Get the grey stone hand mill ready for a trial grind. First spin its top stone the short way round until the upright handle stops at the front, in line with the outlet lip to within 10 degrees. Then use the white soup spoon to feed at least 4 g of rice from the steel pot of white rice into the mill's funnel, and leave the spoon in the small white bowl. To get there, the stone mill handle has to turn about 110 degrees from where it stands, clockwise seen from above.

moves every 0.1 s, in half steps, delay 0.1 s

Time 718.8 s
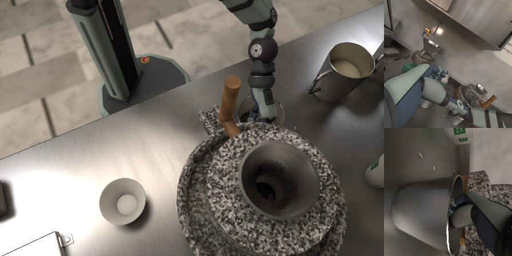C565 R536673336459586468555495417003t513531604i520546606m505547605r492534555e498582385 L568584436452512413412499548081t513510603i518411604m503411605r489410602e521556535

Rt504528485
Ri502482492m502488494r500500498
Rt504520489i502485493m502496498r500500498
Ri502484493r500500498
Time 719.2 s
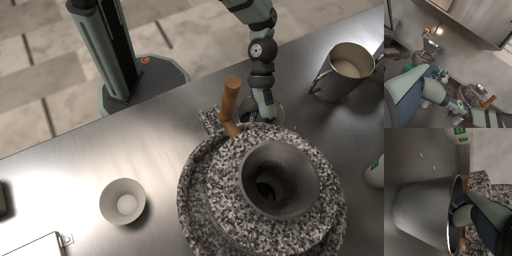C565 R536673336459586468555495417000t513541601i516546605m503538600r492534552e498582385 L568584436452512413412499548081t513510603i518411604m503411605r489410602e521556535

Rr500500498
Rt502519489i493486493m499496498r500500498
Ri494485493r500500498
Rr500501498
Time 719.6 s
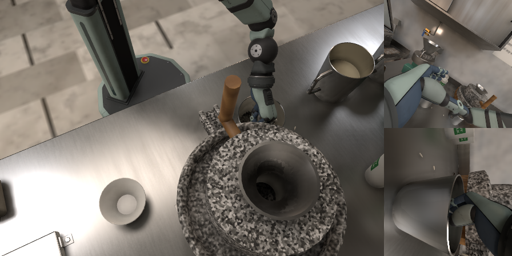C565 R536673336459586468555495417000t515542600i522543605m505538600r492534550e498582385 L568584436452512413412499548081t513510603i518411604m503411605r489410602e521556535

hold
Ri495484492
Rr500501499
hold
